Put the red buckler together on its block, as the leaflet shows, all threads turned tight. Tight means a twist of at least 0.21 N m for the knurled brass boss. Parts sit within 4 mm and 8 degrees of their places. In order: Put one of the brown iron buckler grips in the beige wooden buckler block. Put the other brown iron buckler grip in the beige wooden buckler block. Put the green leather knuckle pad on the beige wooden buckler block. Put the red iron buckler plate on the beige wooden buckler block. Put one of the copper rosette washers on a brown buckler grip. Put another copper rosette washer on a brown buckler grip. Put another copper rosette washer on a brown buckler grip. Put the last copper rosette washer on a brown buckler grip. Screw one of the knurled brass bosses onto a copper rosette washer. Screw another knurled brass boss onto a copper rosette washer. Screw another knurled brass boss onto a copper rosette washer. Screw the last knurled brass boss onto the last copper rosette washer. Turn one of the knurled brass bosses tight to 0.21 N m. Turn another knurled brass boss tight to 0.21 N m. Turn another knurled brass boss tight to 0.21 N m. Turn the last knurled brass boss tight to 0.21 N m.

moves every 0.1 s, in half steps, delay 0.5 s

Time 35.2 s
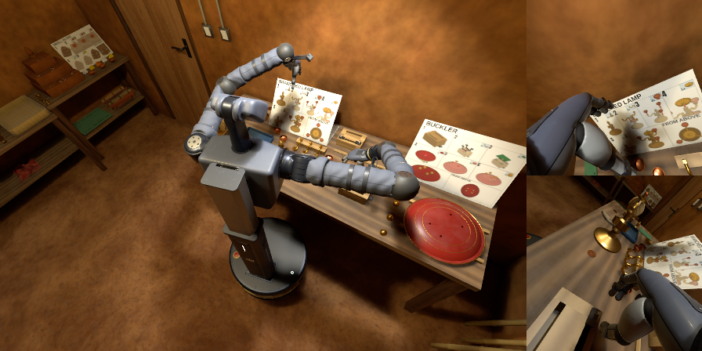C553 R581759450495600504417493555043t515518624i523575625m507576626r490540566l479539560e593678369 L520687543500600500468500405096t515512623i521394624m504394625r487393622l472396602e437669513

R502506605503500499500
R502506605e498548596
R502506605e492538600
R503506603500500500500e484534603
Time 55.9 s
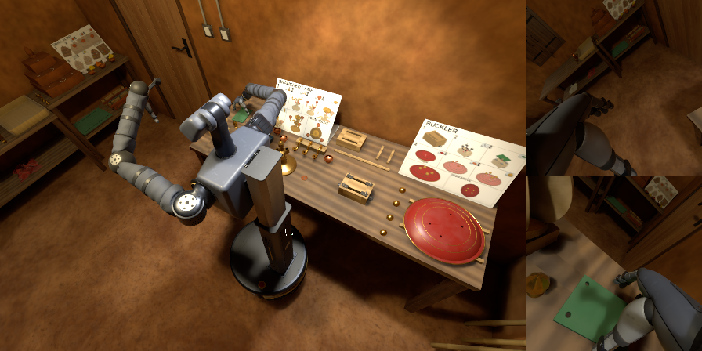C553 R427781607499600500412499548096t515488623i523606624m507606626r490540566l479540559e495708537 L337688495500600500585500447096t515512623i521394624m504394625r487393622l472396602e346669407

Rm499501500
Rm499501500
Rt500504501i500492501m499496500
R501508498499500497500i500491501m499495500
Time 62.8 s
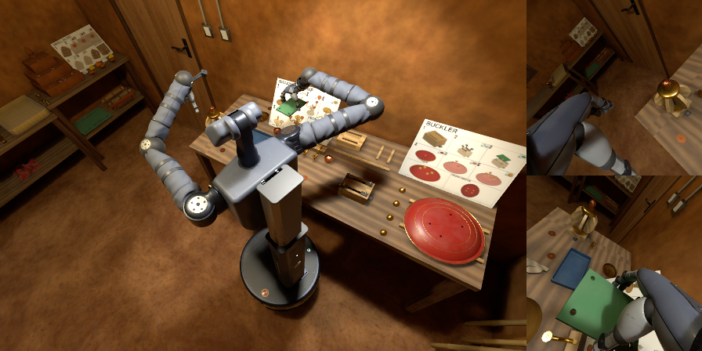C553 R517713523500600500432500573089t515493625i524598625m507598625r490542556l478542551e590670450 L393688510500600500564500423096t515512623i521394624m504394625r487393622l472396602e374669424

Rt501515502i500491502m499494501r500501500 L492504503 B501500494
B501500487
B501500479
B501500472
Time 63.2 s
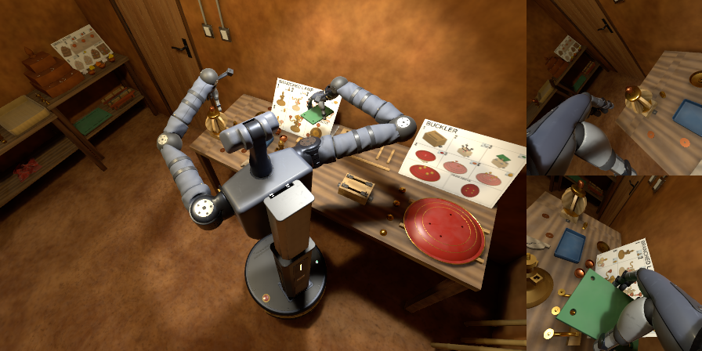C553 R545712505500600500443500582089t515493625i524598625m507598625r490542556l478542551e606670423 L420687510499600500553500415096t515512623i521394624m504394625r487393622l472396602e388669428

R503498497 L505496498 B501500466
B501500461
L499500502 B502500456
B502500450
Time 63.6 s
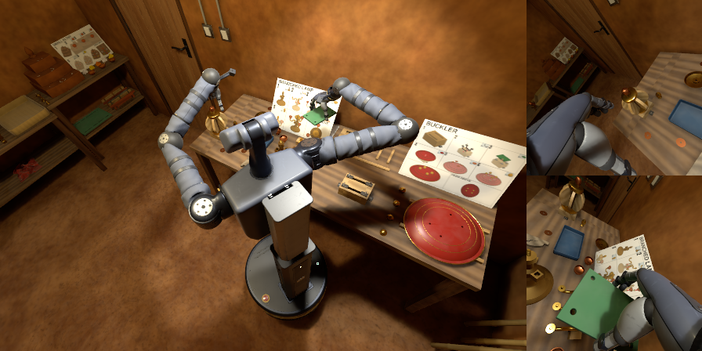C553 R547713504500600500445501583089t515494625i524598625m506599625r490542556l478542551e608670420 L422688512500600500551500414096t515512623i521394624m504394625r487393622l472396602e390669430

R503500499 L503500499 B502500444
B502500439
B503500435
L500500500 B503500431
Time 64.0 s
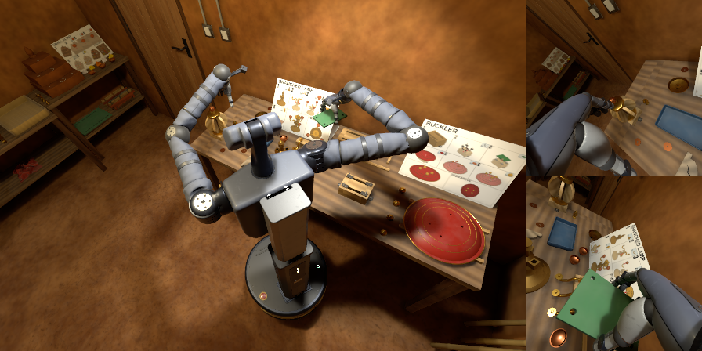C553 R559712498500600500453500588089t515494624i524598626m506598625r490543556l478542551e612670408 L436687518500600500542500409096t515512623i521394624m504394625r487393622l472396602e396669439

R498498499t499515502m500493500 B503500427
L500500500 B502500423
B502500421
B503500419
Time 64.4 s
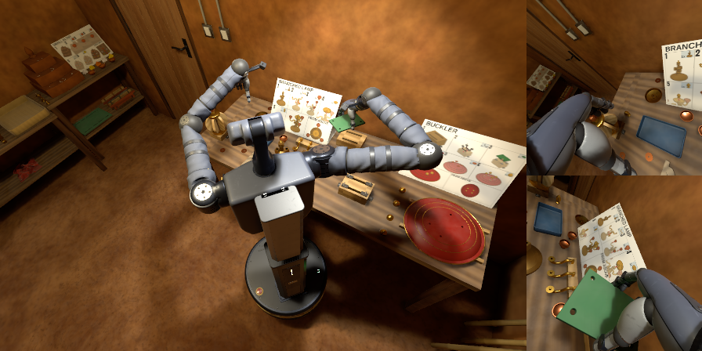C553 R579713485500600500468500595089t515494624i524598626m506598625r490543556l478542551e615670388 L460688525500600500527500404096t515512623i521394624m504394625r487393622l472396602e407669454

B503500417
R500500500 B503500415
B503500414
B504500414
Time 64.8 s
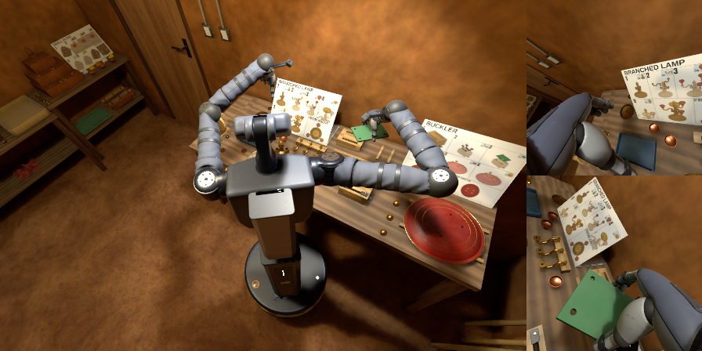C553 R600712464500600500490500599089t514494624i524598626m506598625r490543556l478542551e615670361 L493688529500600500505500400096t515512623i521394624m504394625r487393622l472396602e426669471

B503500414
Rt501515502 B503500415
B503500416
B503500418
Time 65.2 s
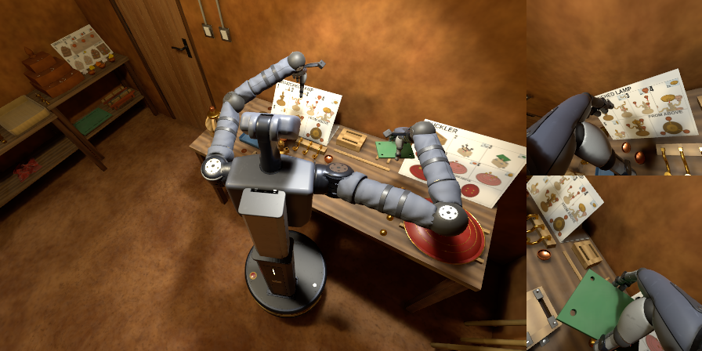C553 R618713434500600500514500599089t514494624i524598626m506598625r490543556l478542551e607670331 L531688523500600500480500402096t515512623i521394624m504394625r487393622l472396602e452669484

B503500420
B503500423
B503500427
R497498501 B503500431
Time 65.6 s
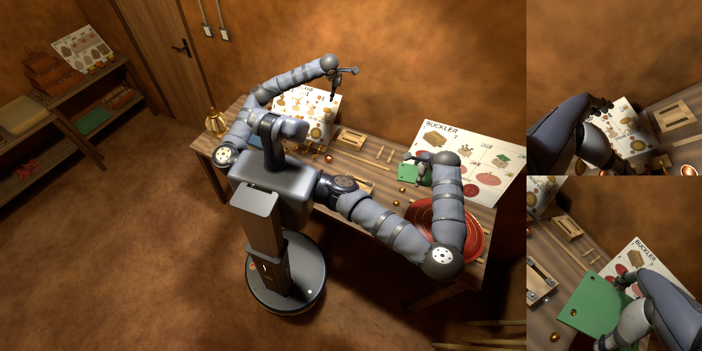C553 R629713400500600500539500592089t514494624i524598626m506598625r490543556l478542551e592670303 L567688509500600500456500410096t515512623i521394624m504394625r487393622l472396602e481669491

B503500435
R499498502 B502500439
Rt502515502i499490501 B502500444
B502500450
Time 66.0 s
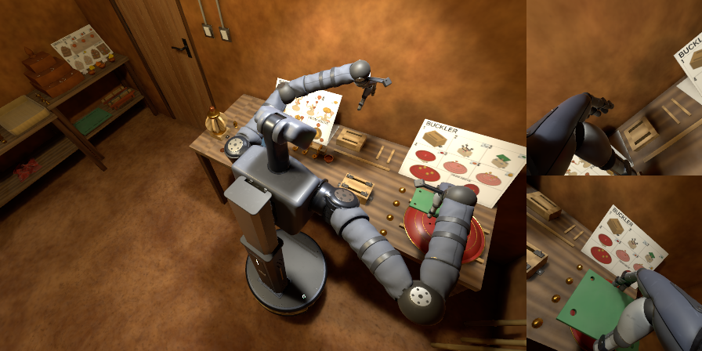C553 R631713366500600500560500580089t514494624i524598626m506598625r490543556l478542551e572670281 L597688487500600500436500423096t515512623i521394624m504394625r487393622l472396602e508669490

B502500455
L498500504 B501500461
B501500467
R499498502 B501500474
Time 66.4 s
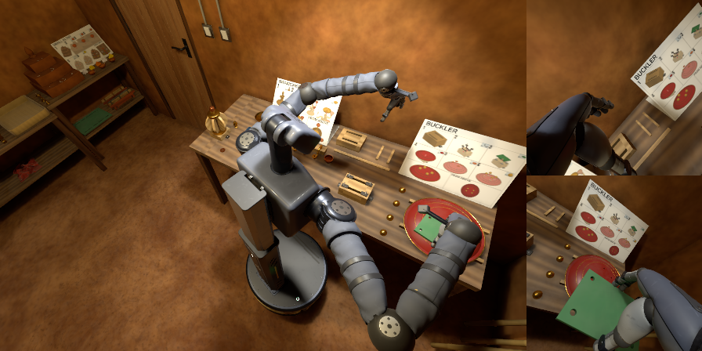C553 R626712339500600500575500566089t514494624i524598626m506598625r490543556l478542551e551670268 L617688464500600500422500438096t515512623i521394624m504394625r487393622l472396602e531669485

B501500480
R501500503 B501500487
R500500504 L498500504 B500500494
Rt500516502i499491501m500494500
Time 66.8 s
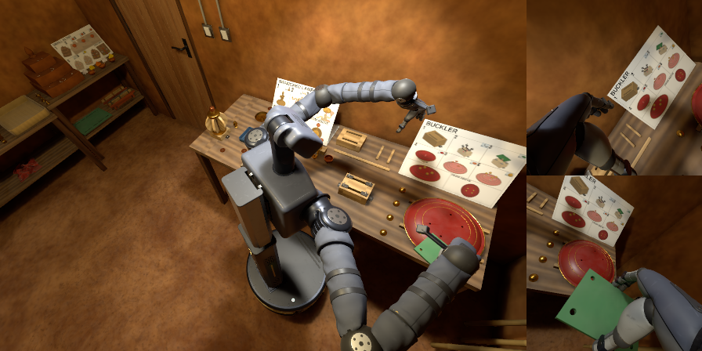C553 R620712321500600500583500555089t516493624i523597625m506598625r490543556l478542551e536670260 L627688446500600500414500449096t515512623i521394624m504394625r487393622l472396602e545669478

R499498502
hold
hold
R500498504
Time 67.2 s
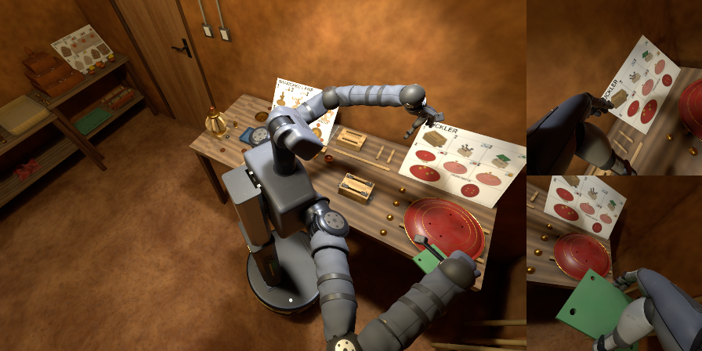C553 R616712313500600500587500550089t516493624i523597625m506598625r490543556l478542551e529670258 L632688437500600500411500455096t515512623i521394624m504394625r487393622l472396602e552669475

R494490522500498500500
R488482545500496500500t499516502
R484474568500494500500
R482470582500492500500
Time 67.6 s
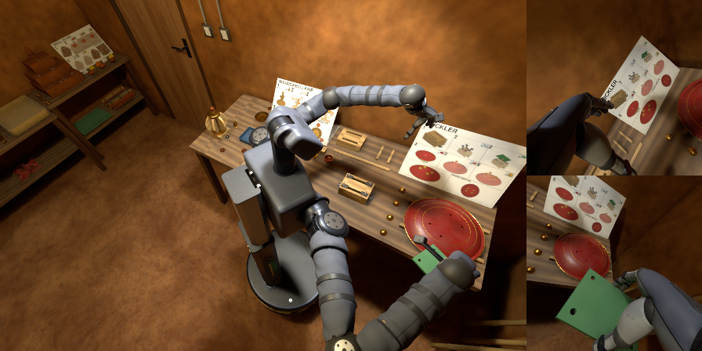C553 R616712313500600500587500550089t515493624i523597625m506598625r490543556l478542551e529670258 L631688437500600500411500455096t515512623i521394624m504394625r487393622l472396602e552669475

R478468591500492500500
R478466596500492500500
R476472599501490498500
R477482597500490500500 L500500500
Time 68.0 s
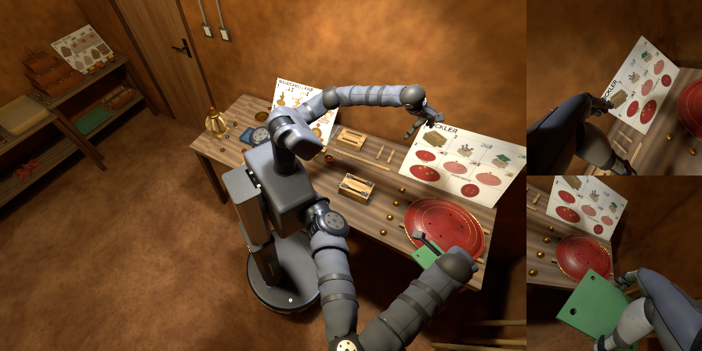C553 R615711318500600500586500551089t515493624i523597625m506598625r490543556l478542551e531670258 L631688437500600500411500455096t515512623i521394624m504394625r487393622l472396602e552669475

R479490589502492501500
R482496582502494501500e655604574
R482498582502494501500e644590595
R479498594500492500500e633558618
